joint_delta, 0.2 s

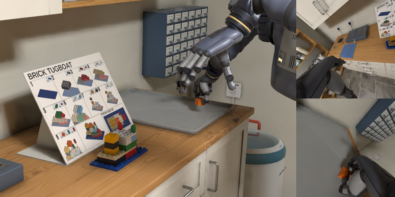R joints 76 116 -120 136 23 -73 124, 205 -528 50, 0 0 -100, 17 -99 0, 15, tips 17 25 107, 17 67 108, 6 44 67, -10 40 59, -21 40 54. L joints 101 73 -76 127 -103 86 -126, 459 283 329, 0 0 -100, -100 0 0, 96, tips 15 12 123, 21 -106 124, 4 -106 125, -13 -107 122, -28 -104 102. Torso joints 800. Camera 800 1292 589, -20 -94 -27, -98 20 2

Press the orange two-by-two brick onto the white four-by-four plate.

R516427542511545440492485t501511496i502488495m500500497r500501499l500501498 L500498499498499500500500
